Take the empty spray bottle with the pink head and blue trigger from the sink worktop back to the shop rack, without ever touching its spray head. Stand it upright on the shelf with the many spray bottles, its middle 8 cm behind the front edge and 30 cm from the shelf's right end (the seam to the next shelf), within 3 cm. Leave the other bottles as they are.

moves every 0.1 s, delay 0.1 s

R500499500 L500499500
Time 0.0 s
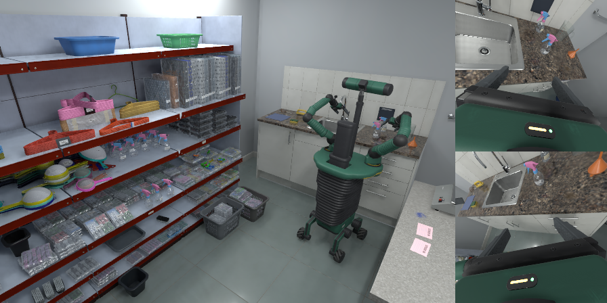C525 R860717833502565576591529472110e819701720 L795712928571565525549479415110e689706876

R504503509500500499500
R510509524501500497500
R515515538502500496500
R518518546502500495500
R520519549502500494500
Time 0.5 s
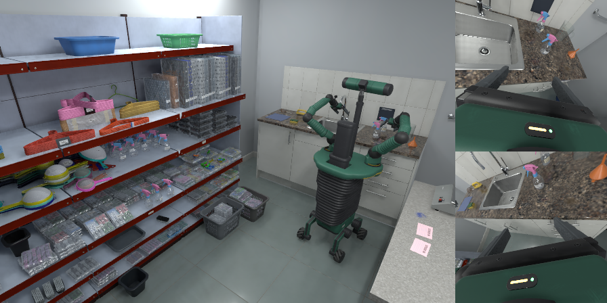C525 R865721844504564577593526473110e823697725 L795711928571565525549479415110e689706876

R520520550503500494500
R520520550503501494500
R520519550503501493500e515479542
R520519550503500493500e511479548
R520519549503500494500e509482552
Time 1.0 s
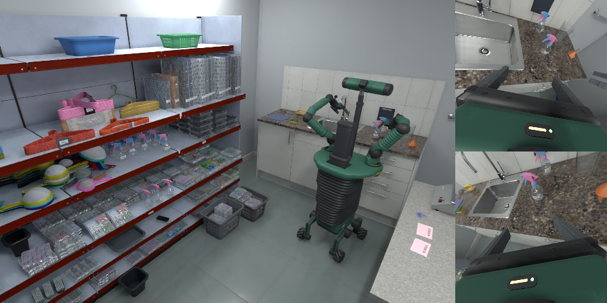C525 R875732870510561578595518474110e834686744 L796712928571565525549479415110e689706876

R521519549503501494500e513487551
R521518549503501493500
R520518549503501493500
R521518548504501493500
R521518548504501493500
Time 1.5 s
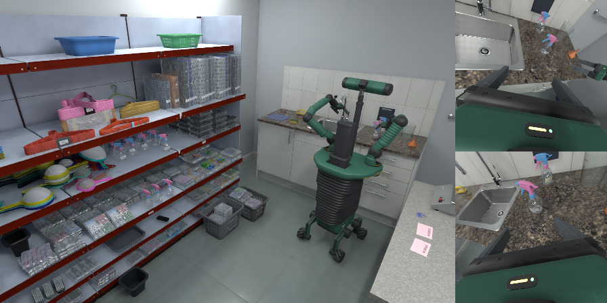C525 R888744898516556581596508475110e847682774 L795712928571565525549479415110e689706876

R520518548503501494500
R517516544502501494500
R515514538502501495500
R510509524501501496500
R504503509
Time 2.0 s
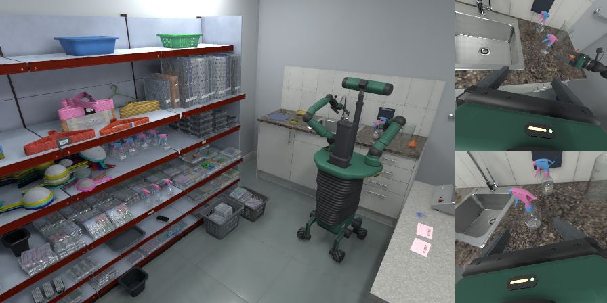C525 R896753919521552583597501475110e856689794 L796712928571565525549479415110e689706876

R501499500
hold
hold
hold
hold
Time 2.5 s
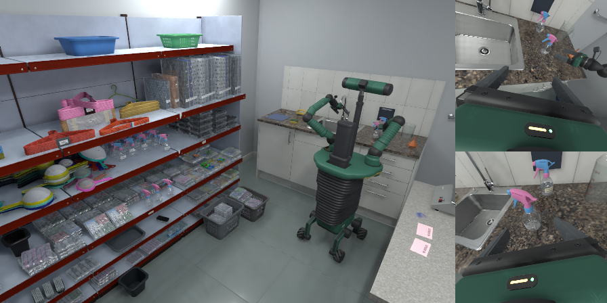C525 R897753920522552583597500474110e856689795 L796712928571565525549479415110e689706876

R500497498
R500496497501500500500
hold
hold
R500501500
R501511508
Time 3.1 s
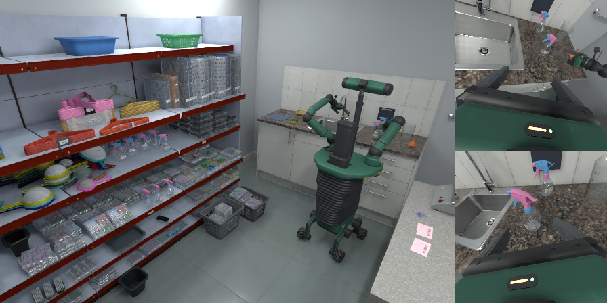C525 R897752919522551583597500474110e856689795 L795712928571565525549479415110e689706876

R503522518
R504530525
R505531529
R506529532
R507525534500500500492
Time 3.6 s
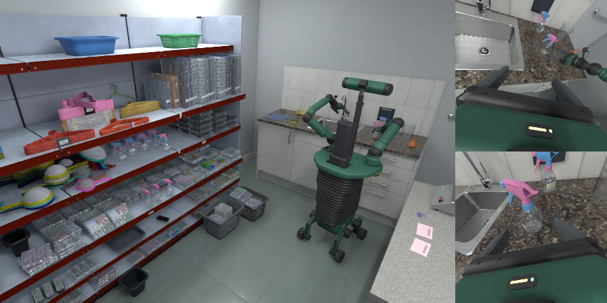C525 R899766931521552583597500475110e862699809 L796712928571565525549479415110e689706876

R507520534
R507515531500501499491
R506508523
R503503515501501500468
R502500507501500500500
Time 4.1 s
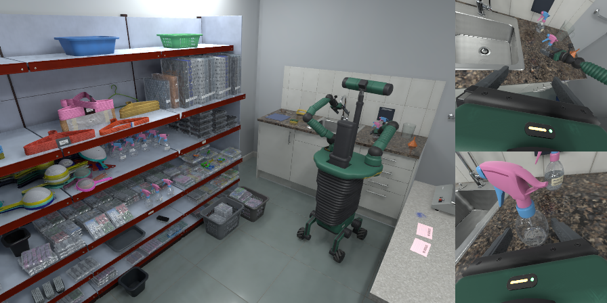C525 R903775947522552583597500475090e862710823 L795712928571565525549479415110e689706876

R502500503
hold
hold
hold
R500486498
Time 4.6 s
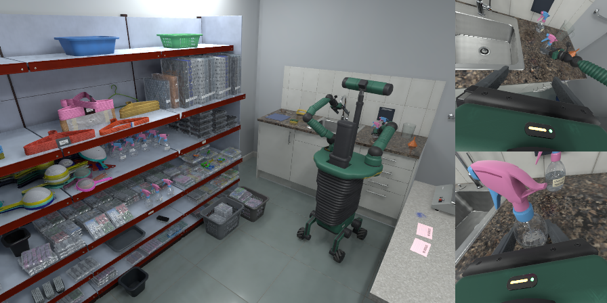C525 R903775949522552583597500475069e862711824 L795712928571565525549479415110e689706876

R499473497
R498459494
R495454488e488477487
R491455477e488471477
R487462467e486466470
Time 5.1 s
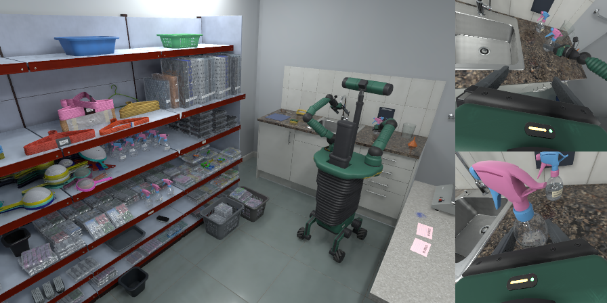C525 R902759946522551583597500475071e857700818 L795712928571565525549479415110e689707876

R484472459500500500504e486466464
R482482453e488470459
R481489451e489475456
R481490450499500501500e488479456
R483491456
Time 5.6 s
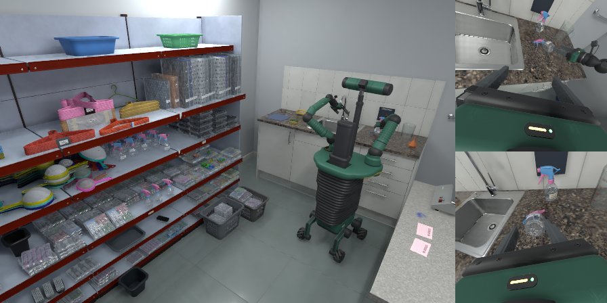C525 R892748924523551583596500474065e849685796 L795712928571565525549479415110e689706876

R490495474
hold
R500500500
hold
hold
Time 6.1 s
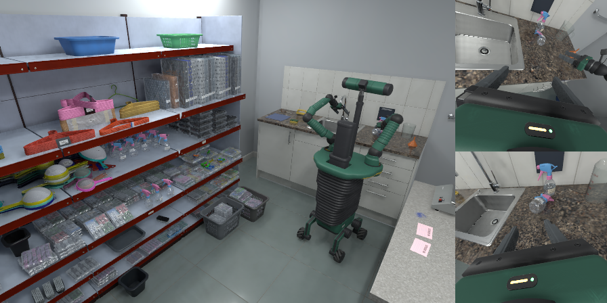C525 R889747915523552583596500474065e847683791 L796712928571565525549479415110e689706876

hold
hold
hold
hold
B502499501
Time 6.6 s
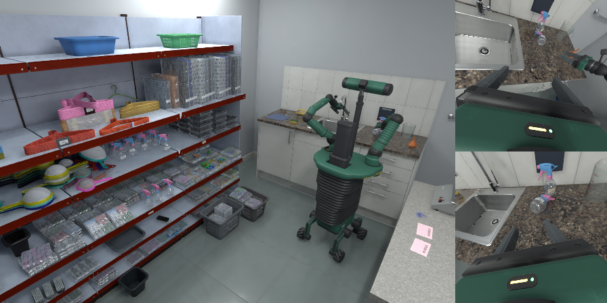C525 R889747915522552583597500474065e847683791 L796712928571565525549479415110e689706876

B510494504
B523487508
B535480511
B544475514
B548473516
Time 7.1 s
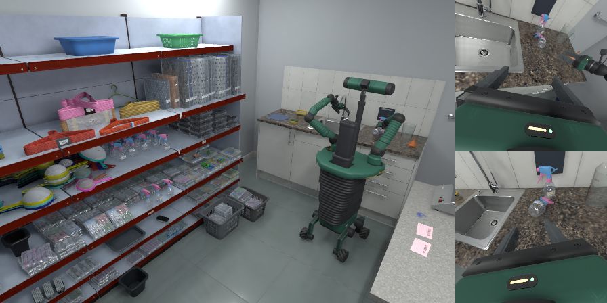C525 R898746921520552583597500476065e864683796 L804712931571565527551479417110e703706876

B548474516
B542477514
B533482511
B521489507
hold
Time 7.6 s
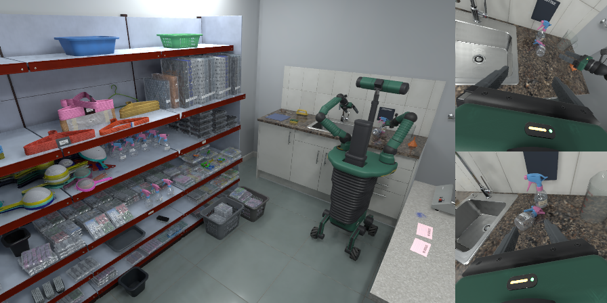C525 R919747933515552584598501482065e887683806 L825712938569566531556479420110e722707878

hold
hold
hold
hold
hold
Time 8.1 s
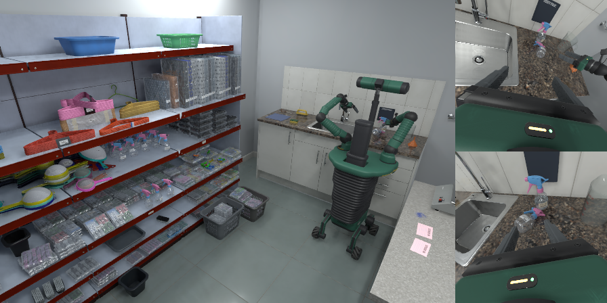C525 R918747933516552584598500482065e887683806 L824712939569565531556479420110e722707878

hold
hold
hold
hold
R501491482500501500505 L514504502501500500500e503501514
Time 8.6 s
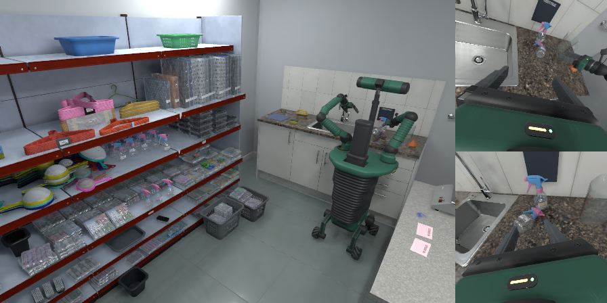C525 R918747933516552584598500482065e887683806 L824712939569565531556479420110e722706878

R502484465499501500510 L528509505502501501500e507502528
R503481456499501500500 L537513507503501501500e511502535
R503481455499501501506 L541515508504501500500e515497529
R503481454499501501500 L542516509504501500500
R502482453499501501505 L541517508504501501500
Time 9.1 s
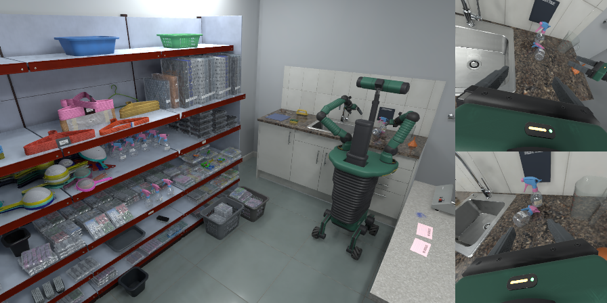C525 R919739915518553583598500479081e879678787 L840718942569565532554483418110e729705892

R502482451498501500500e482500458 L542518508504501501500
R502481450498501500505 L543520509505501500500
R503481448499501501500 L544522510505501500500
R502482448499501501505 L543523509504501500500e534479508
R502483448498501501500e484513456 L543523509504501500500e537478506
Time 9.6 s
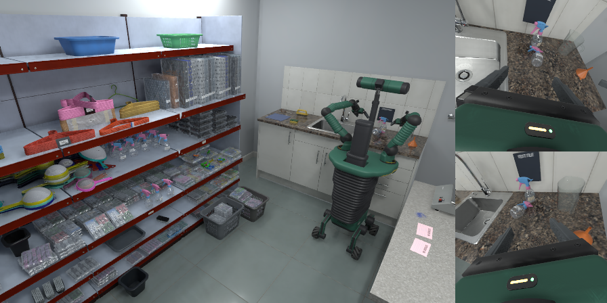C525 R920730890520555581597500476096e868681764 L863730948569564534553489416110e745696899

R502483447498501501505e487517457 L542524509505500500500e540480505
R502483447498501501500e491522456 L541525510505500500500e543482505
R503485447498502500506e497528455 L541525509505501500500e546484504
R503486447498502500500e503533456 L540525509504501500500e548486503
R503487447498501501503e505537460 L539526509504501500500e549490502
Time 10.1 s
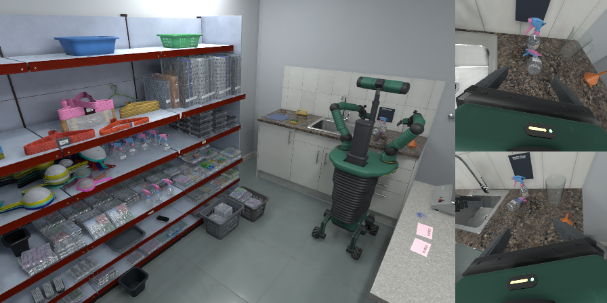C525 R920722864522557579596500473107e864693741 L885744953569562537551495414110e768687902

R502488452498501501500e505534467 L535523508504501500500e546494502
R502490459498501501500e504529475 L529519507504501500500e539497501
R500493473e503518485 L518512505503500500500e526498500
R499496488e502508494
R498498497499500500500e501501499 L499499502
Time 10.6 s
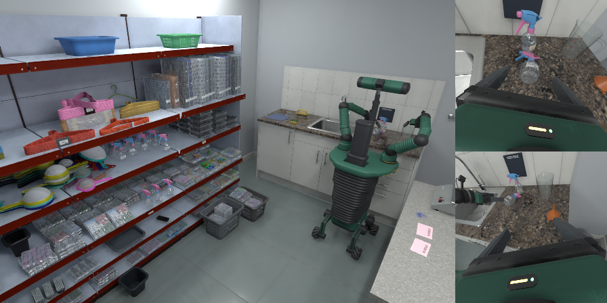C525 R922718844523558578596501471110e865706730 L900754956569561539550500413110e784686903

Re501500500
R498498500
hold
hold
R497498500 L498498499
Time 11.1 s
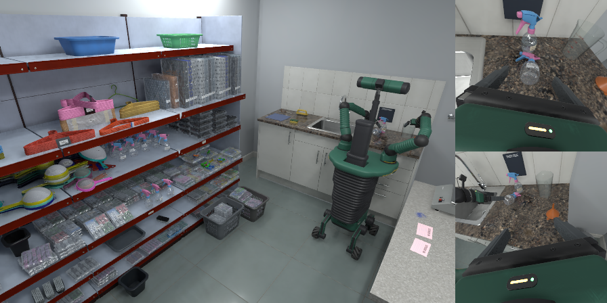C525 R921718844523559578596500471110e865706730 L900754956569561540550500413110e784686903

R497498501 L498497499
hold
hold
L499500500
L504509502500499500500
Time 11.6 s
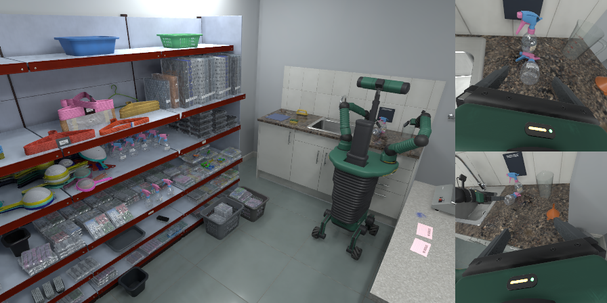C525 R921718844523559578596500471110e865705730 L900754956569561540550500413110e784686903

L510519505499497500500
L515525508499497501500
L517527510500497501500
L518526512
L519523512500499500494
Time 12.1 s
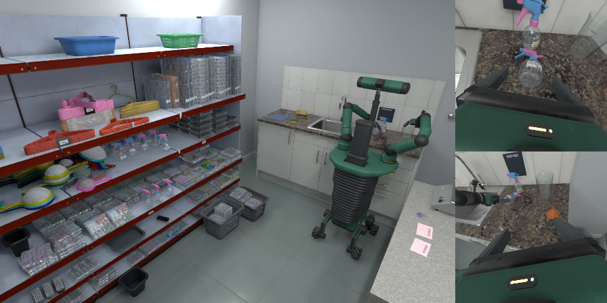C525 R921718844523559578596500471110e865705730 L908767960566562542554500416110e797690907

L518520512
L517517512500500500497
L513512510
L509508507501500499465
R498498499 L505503504
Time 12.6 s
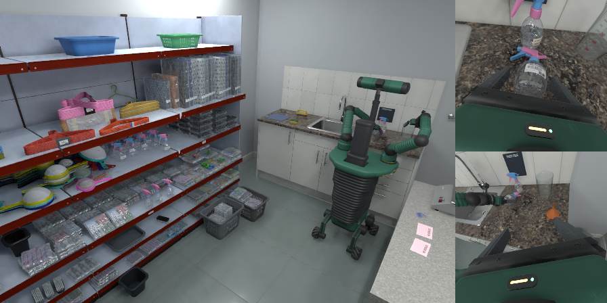C525 R921718844523559578596500471110e865706730 L917776965566562542553500416087e804699915

L501500502
L499499501
hold
hold
L495492495500500500495
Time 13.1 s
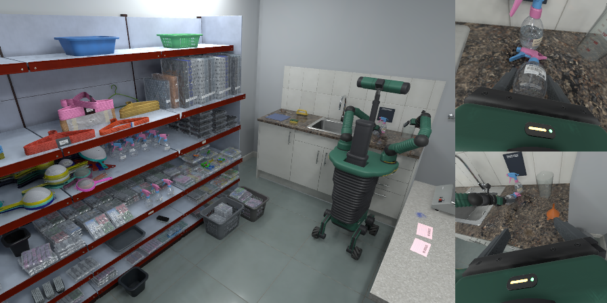C525 R921718844523559578596500471110e865706730 L917777966567562542553500416070e805700915

L491485488
L485483478500501500500
L481487470500504500500
L480493467499510500500
L482498467499516500500
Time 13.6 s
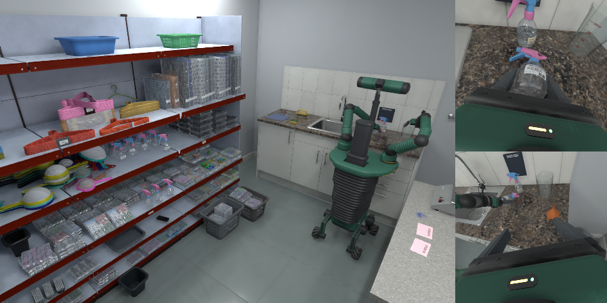C525 R921718844523559578596500471110e865706730 L911771956568561540550500414070e800692909

L482501468499519500500e488485481
L482501468500519500500e496483474
L481500467500519500500e497485476
L481499467500519500500e494490482
L480500467499519500500
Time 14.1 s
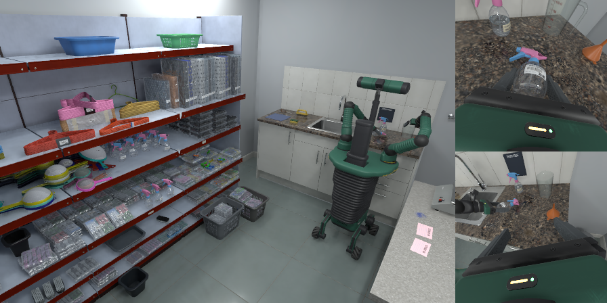C525 R921718844523559578596500471110e865706730 L901771938578562514517500401070e793683897

L481500467499519500500
L481499468500519500500
L480500468500519500500
L481504470499514500500
L482509472499508500500
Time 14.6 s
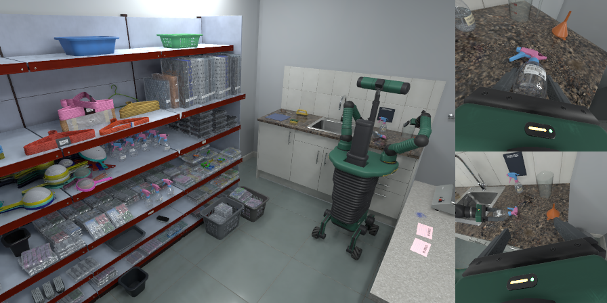C525 R921718844523559578596500471110e865706730 L891772922578562490487500401070e789681892

L487511479
L491510487500502500500
L495506494
hold
hold
